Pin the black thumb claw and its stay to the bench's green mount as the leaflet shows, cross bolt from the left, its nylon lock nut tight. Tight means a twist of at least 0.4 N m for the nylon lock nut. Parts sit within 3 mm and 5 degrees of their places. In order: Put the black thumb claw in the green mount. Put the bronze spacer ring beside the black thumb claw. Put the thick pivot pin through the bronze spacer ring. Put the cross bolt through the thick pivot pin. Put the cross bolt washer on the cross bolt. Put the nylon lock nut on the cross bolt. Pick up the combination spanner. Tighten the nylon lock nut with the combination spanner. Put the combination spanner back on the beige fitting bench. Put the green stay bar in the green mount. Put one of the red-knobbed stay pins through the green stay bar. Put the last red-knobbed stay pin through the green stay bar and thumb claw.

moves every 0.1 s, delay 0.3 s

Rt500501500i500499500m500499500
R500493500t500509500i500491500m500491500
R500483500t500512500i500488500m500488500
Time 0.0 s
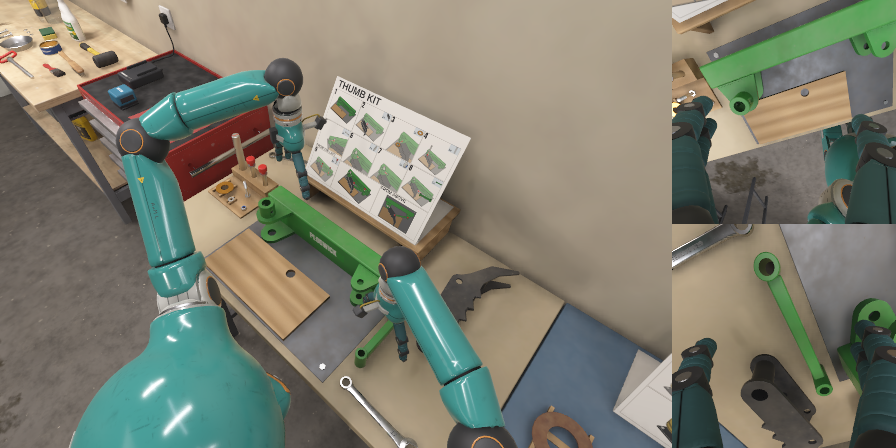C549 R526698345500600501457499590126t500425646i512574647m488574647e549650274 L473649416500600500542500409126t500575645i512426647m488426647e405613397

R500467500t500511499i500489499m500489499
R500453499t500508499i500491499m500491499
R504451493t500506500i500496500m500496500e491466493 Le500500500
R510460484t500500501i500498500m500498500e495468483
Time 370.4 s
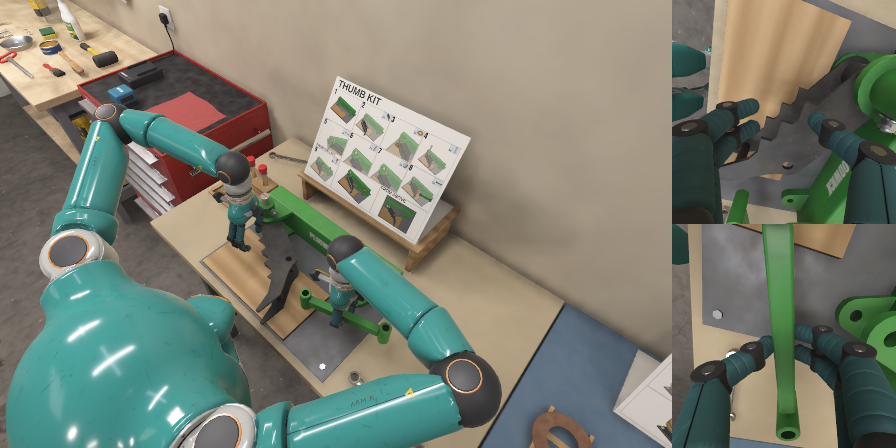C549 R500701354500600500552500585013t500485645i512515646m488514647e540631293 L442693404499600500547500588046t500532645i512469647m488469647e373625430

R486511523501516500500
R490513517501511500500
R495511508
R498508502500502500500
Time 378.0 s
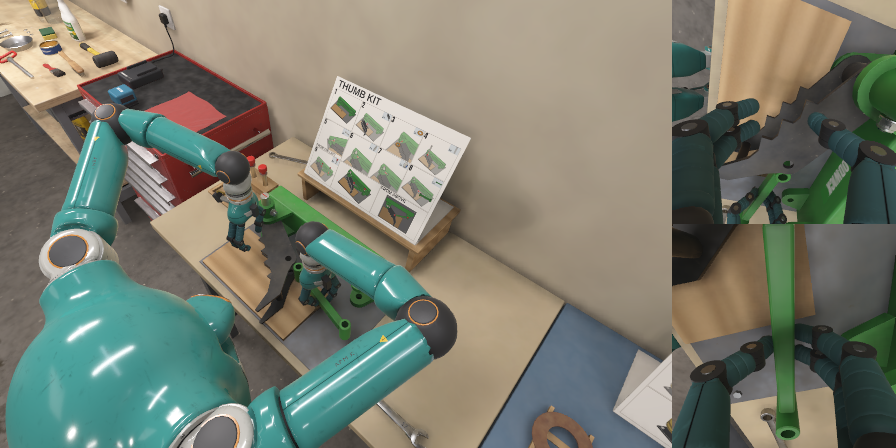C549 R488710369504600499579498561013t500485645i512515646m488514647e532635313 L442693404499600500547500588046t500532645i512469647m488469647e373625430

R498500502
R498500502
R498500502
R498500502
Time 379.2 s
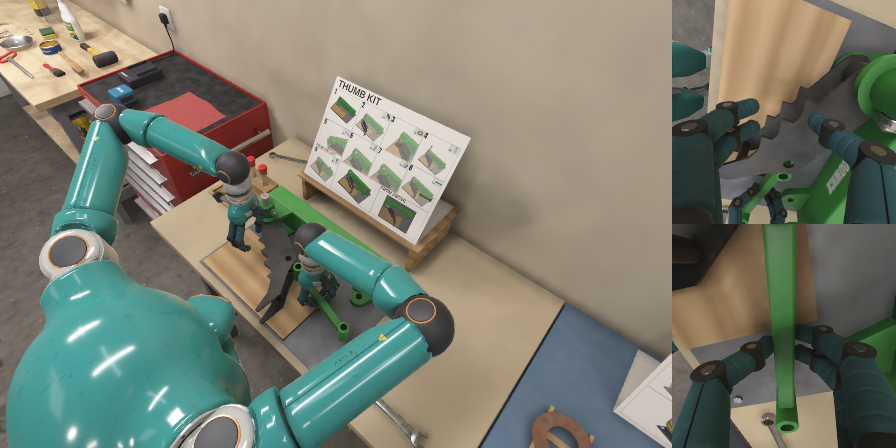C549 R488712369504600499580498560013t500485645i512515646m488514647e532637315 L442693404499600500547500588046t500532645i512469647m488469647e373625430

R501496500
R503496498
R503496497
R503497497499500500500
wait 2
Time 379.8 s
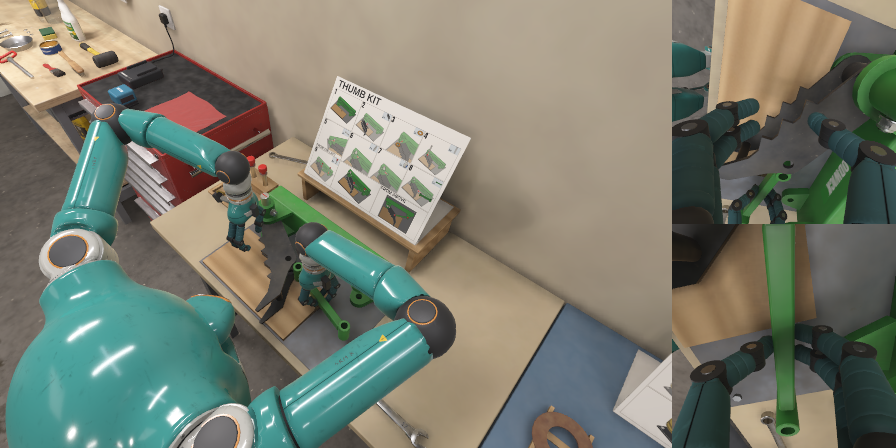C549 R488711369503600499579498561013t500485645i512515646m488514647e533636313 L442693404499600500547500588046t500532645i512469647m488469647e373625430

hold
R499498501
R498498501
R498499502
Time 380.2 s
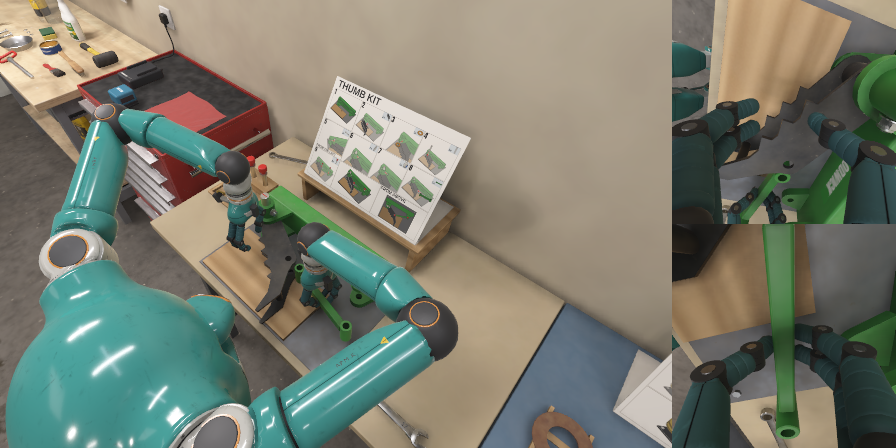C549 R489710368503600499579498561013t500485645i512515646m488514647e533636313 L442693404499600500547500588046t500532645i512469647m488469647e373625430

R498499502
R498499502
R497498502
R497498502
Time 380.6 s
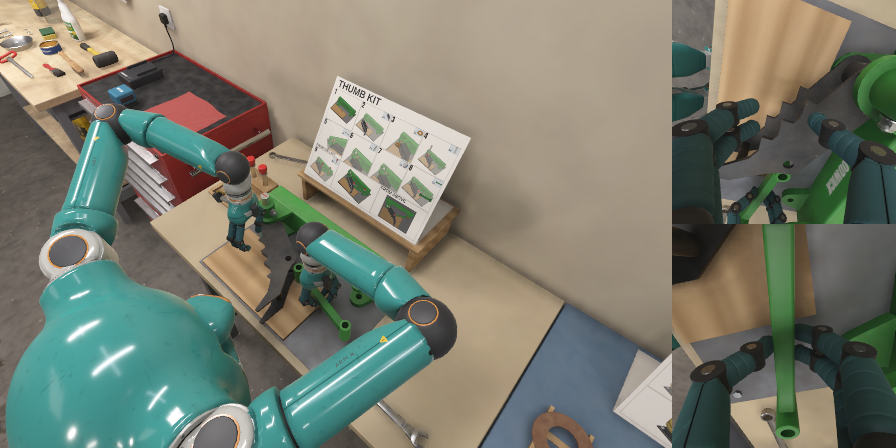C549 R488711369503600499579498561013t500485645i512515646m488514647e532636314 L442693404499600500547500588046t500532645i512469647m488469647e373625430

R498498502
R499499502
R499499501
hold
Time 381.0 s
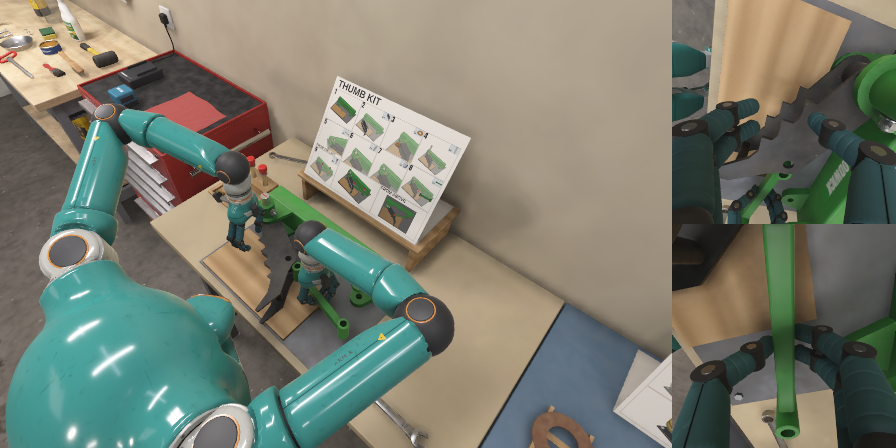C549 R487710370503600498579498561013t500485645i512515646m488514647e532636315 L442693404499600500547500588046t500532645i512469647m488469647e373625430

hold
R499498501
R498498502500499500500
R497499504500497500500
R497499506501496500500
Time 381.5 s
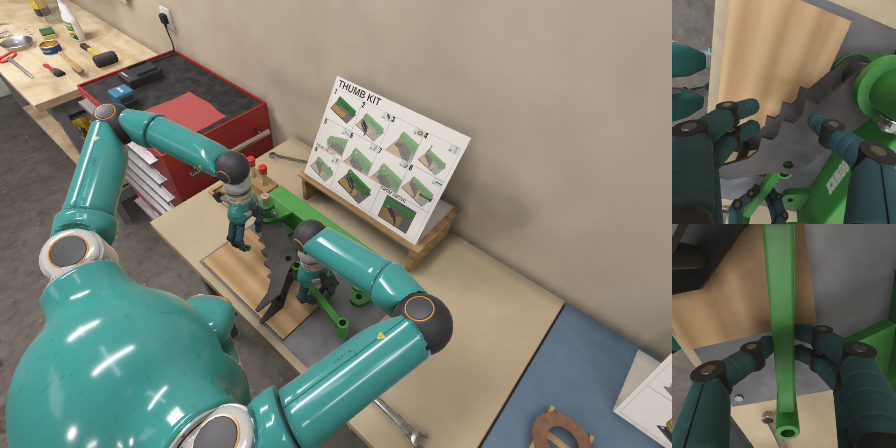C549 R487711370503600498579498561013t500485645i512515646m488514647e532636315 L442693404499600500547500588046t500532645i512469647m488469647e373625430

R498499508501495500500
R498498510500493500500
R498498510500492500500
R499498510500491500500
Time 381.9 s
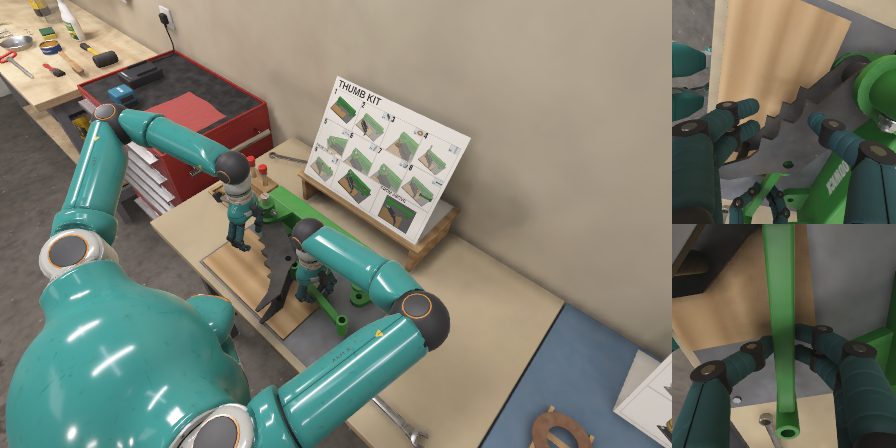C549 R486711372503600499577498564013t500485645i512515646m488514647e530637317 L442693404499600500547500588046t500532645i512469647m488469647e373625430

R501499509500491500500
R502499508500491500500
R503499507500491500500
R503498507501492500500
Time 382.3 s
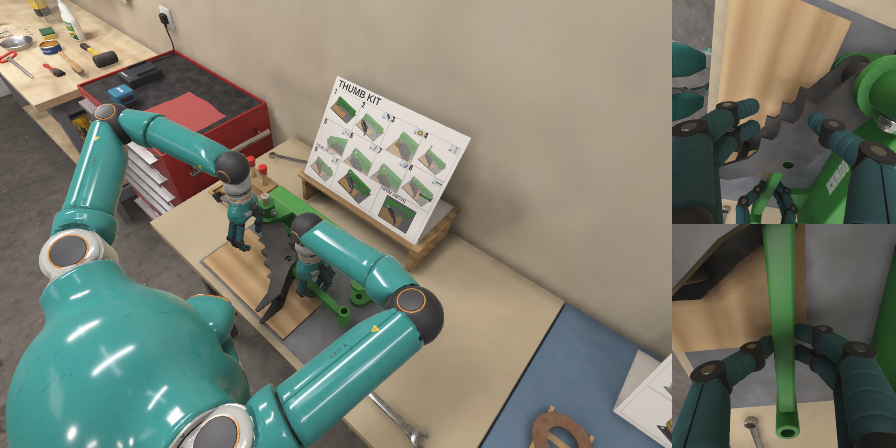C549 R485710377503600499568498574013t500485645i512515646m488514647e529638320 L442693404499600500547500588046t500532645i512469647m488469647e373625430

R502498505501494500500
R502498503500496500500
hold
R500499500500499500500
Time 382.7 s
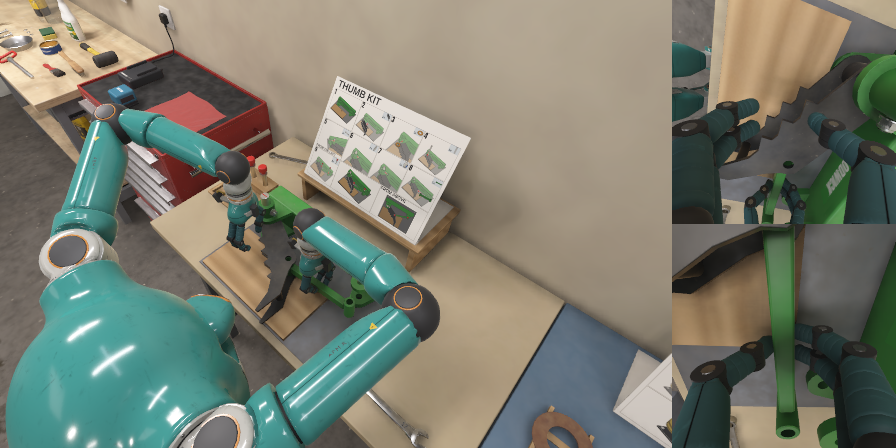C549 R487710380503600500558498581013t500485645i512515646m488514647e528638321 L442693404499600500547500588046t500532645i512469647m488469647e373625430

R500499500
hold
hold
R500499501500499500500
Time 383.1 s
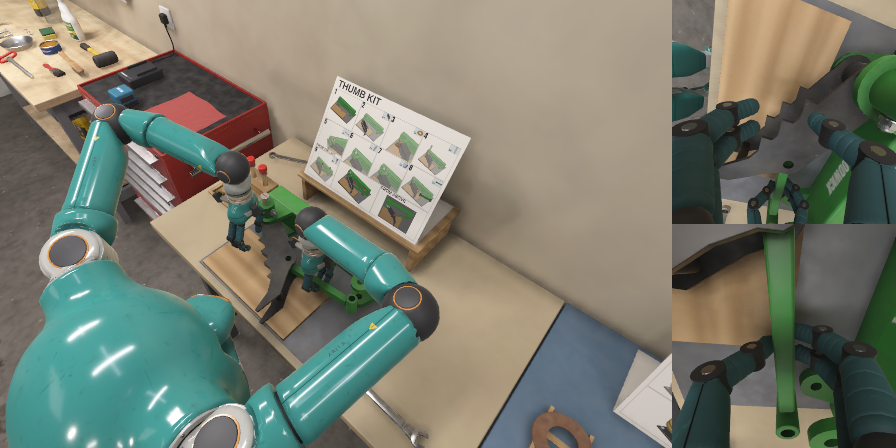C549 R487711380503600500555498583013t500485645i512515646m488514647e528638321 L442693404499600500547500588046t500532645i512469647m488469647e373625430

R501499502500497500500
R501498502500496500500
R502498502500496500500
R502499503500496500500
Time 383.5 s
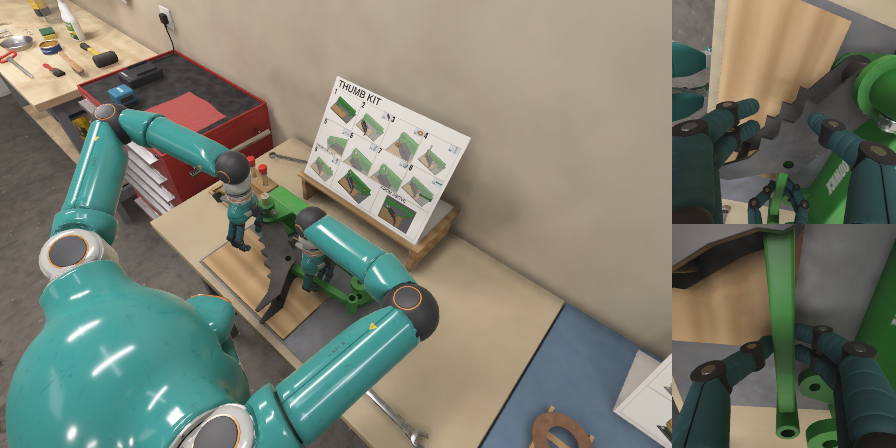C549 R487711381503600500554498584013t500485645i512515646m488514647e528639321 L442693404499600500547500588046t500532645i512469647m488469647e373625430

R502499503500496500500
R502498504500496500500e498497502
R502498504500495500500e498497502
R502499505500493500500e498499502
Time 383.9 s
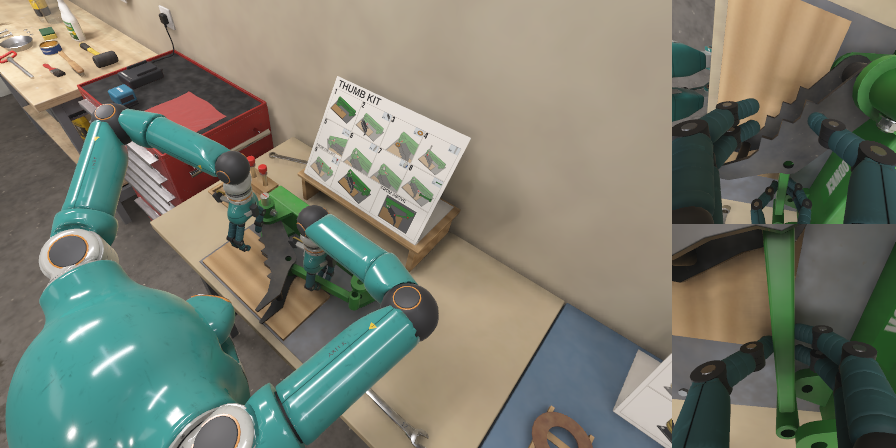C549 R488711382503600501548498588013t500485645i512515646m488514647e528639321 L442693404499600500547500588046t500532645i512469647m488469647e373625430

R502499505500493500500
R502499504500494500500
R502499503500496500500
R501499502500497500500
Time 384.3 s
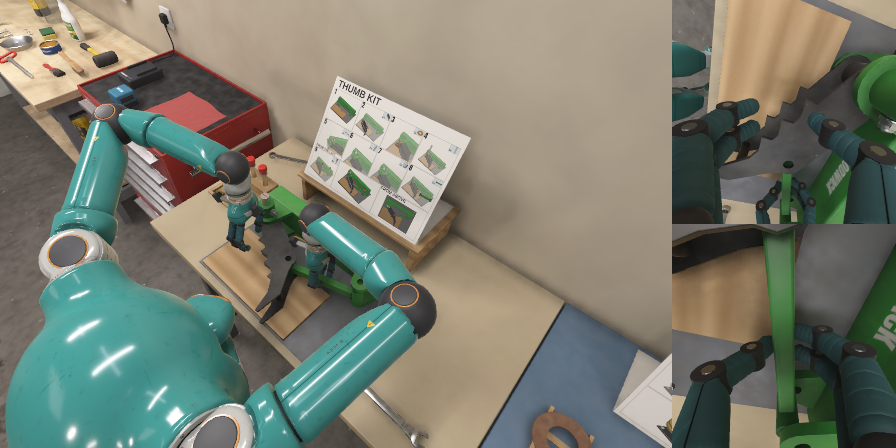C549 R489711384503600501540498592013t500485645i512515646m488514647e527639322 L442693404499600500547500588046t500532645i512469647m488469647e373625430

R500499502
hold
hold
hold
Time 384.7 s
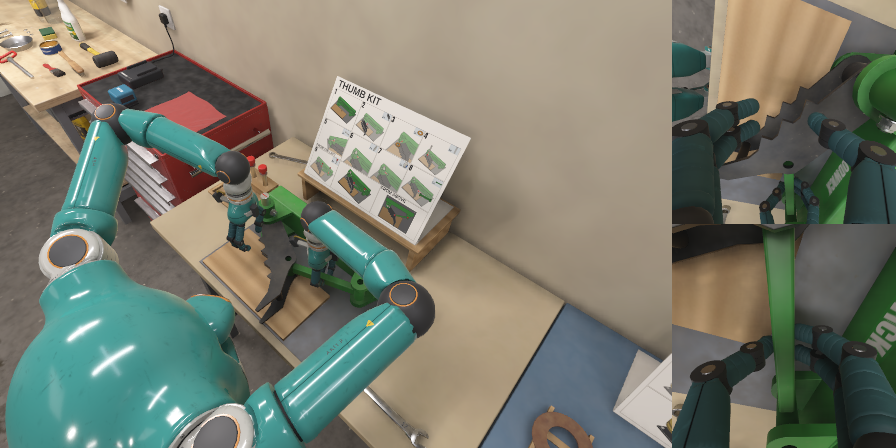C549 R490711385503600501535498593013t500485645i512515646m488514647e527639323 L442693404499600500547500588046t500532645i512469647m488469647e373625430

R500500500t500513495i500489496m500488495
Rt500499500i500499500m500499500
Rt500499500i500502500m500501500
Rt500498500i500503500m500503500
Rt500497500i500504500m500504500
Rt500493500i500507500m500509500
Rt500491500i500508500m500509500
Rt500494500m500507499
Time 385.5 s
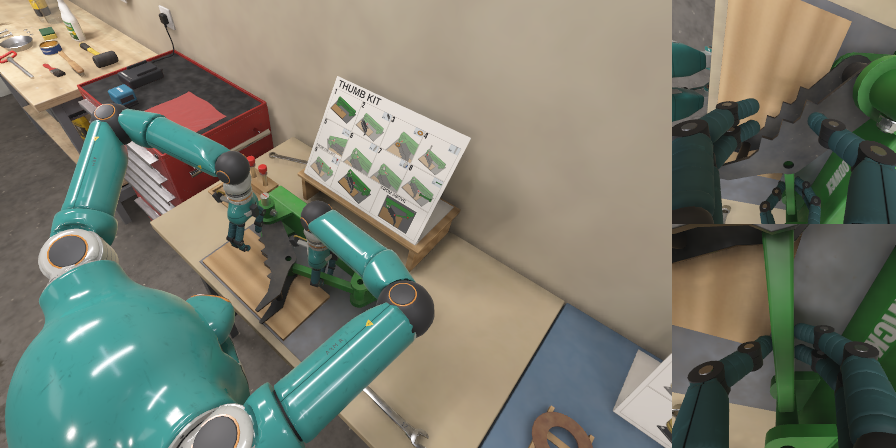C549 R490711386503600501536498593019t500482646i512517646m488517647e527639323 L442693404499600500547500588046t500532645i512469647m488469647e373625430

hold
hold
hold
hold
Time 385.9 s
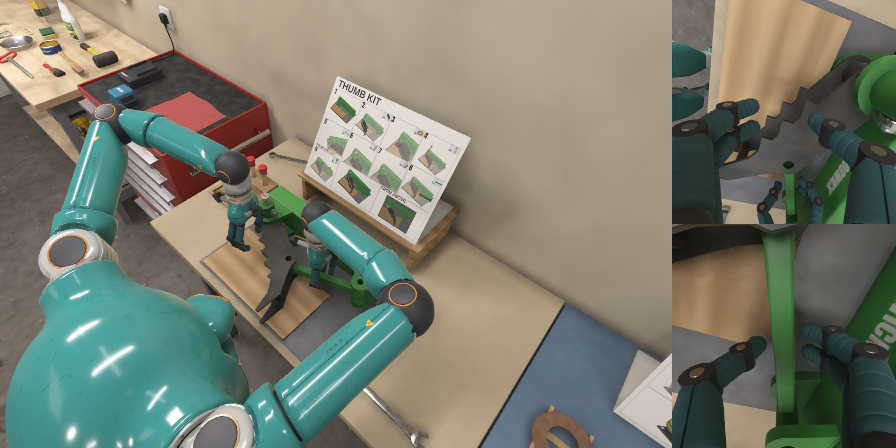C549 R490711386503600501536498593035t500473646i512525647m488526647e527639323 L442693404499600500547500588046t500532645i512469647m488469647e373625430

R500495500 L496490506500501500500
R500488499 L492479514500502500500
R501479498 L487466523500504500500
R502473494500502500500 L484460532499506500500
R506466485500506501500 L487464543499508500500
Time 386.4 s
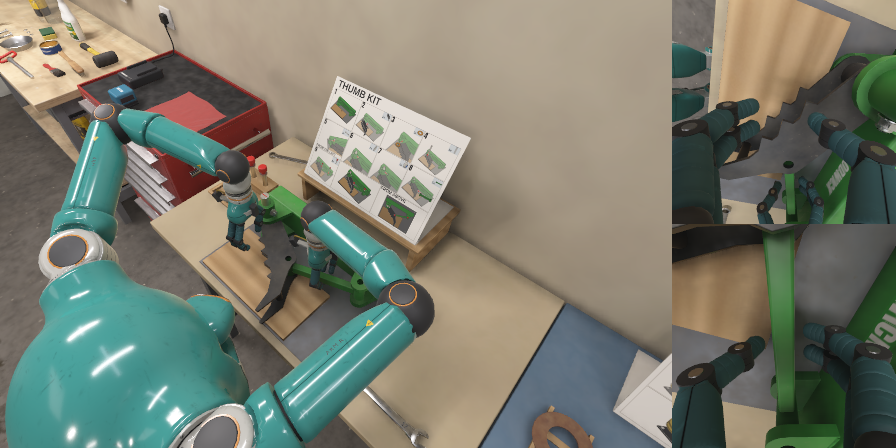C549 R490709386503600501536498593036t500473646i512526647m488527646e527638322 L441690406499600500548500588046t500532645i512469647m488469647e370624429

R510463475500509502500 L493475551500508501500
R515463465500511502500e516476463 L499483558501508501500
R519467457500513502500e517477455 L502490563501508501500
R522477451499512502500 L503496562501508500500
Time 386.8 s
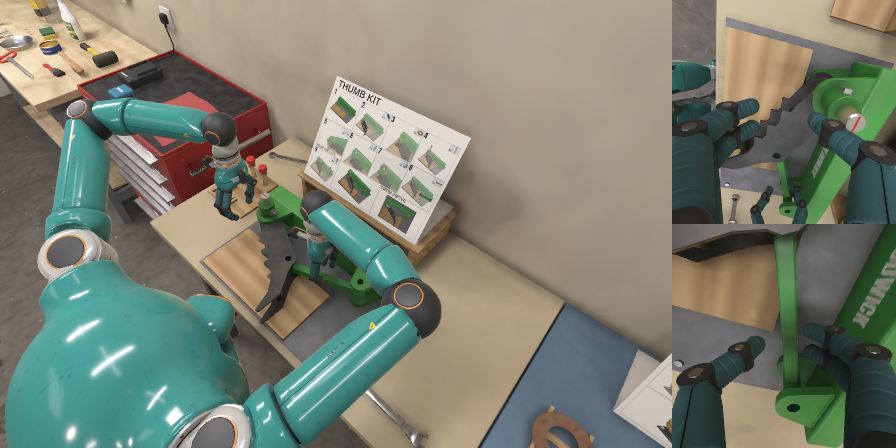C549 R491697381502600501541498591036t500473646i512526647m488527646e530631315 L435675422500600499556501583046t500532645i512469647m488469647e361621427

R525487447499511501500 L504502560501507500500
R527494445499510500500 L505512554501505500500
R528497444499510500500 L506522549
R528498443499510500500 L507528546e524511505
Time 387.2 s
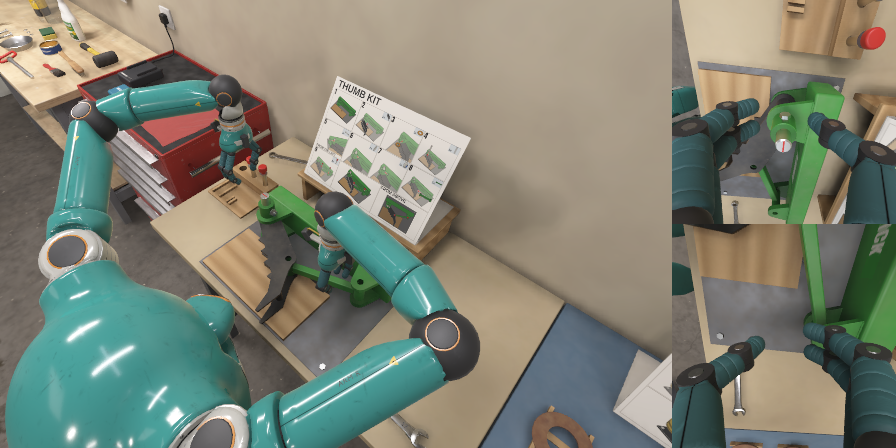C549 R500684361500600501557499582036t500473646i512526647m488527646e538624292 L436671449500600499566501575046t500532645i512469647m488469647e366624429

R528498444499509500500e496497433 L507529542
R528498445499509500500e489496433 L506523532
R528498444500509500500 L505516522
R527501443499508500500 L503509511
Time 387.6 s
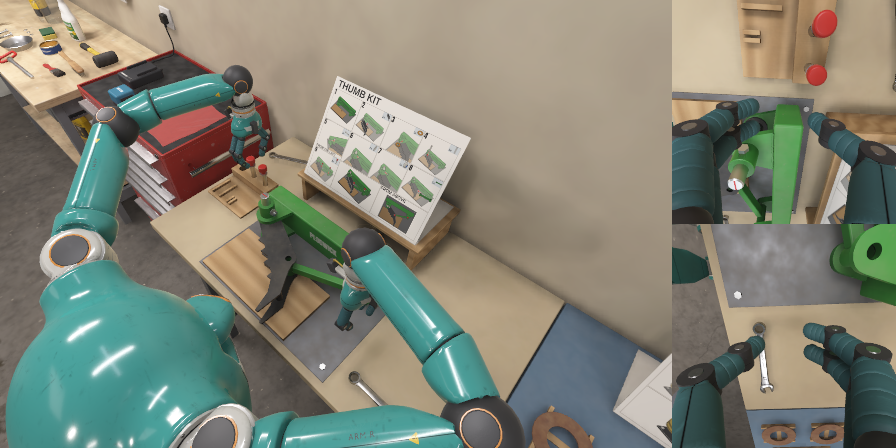C549 R513683337501600501569499573036t500473646i512526647m488527646e540623263 L438680470499600499568501573046t500532645i512469647m488469647e377629431

R526502443499507500500 L501503503
R524506443
R521510446499502500500
R516510457
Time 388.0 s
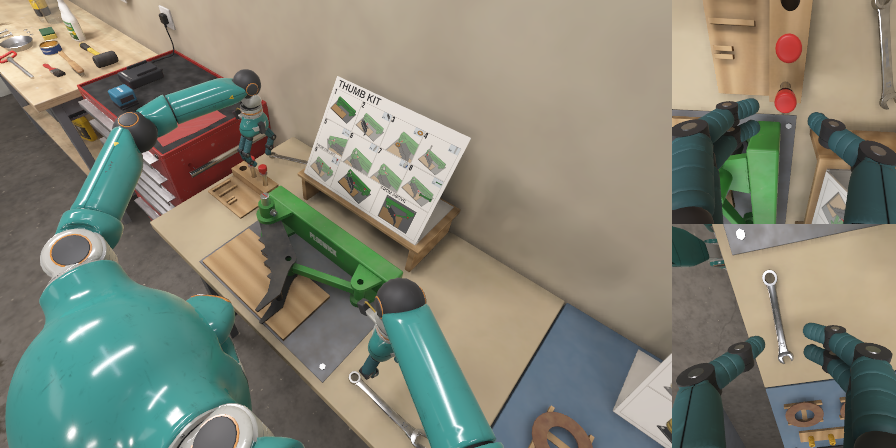C549 R525683312501600501577499563036t500473646i512526647m488527646e530624234 L439686478499600499568501573046t500532645i512469647m488469647e382632431

R511507471
R506503487500500499500
hold
R500500500
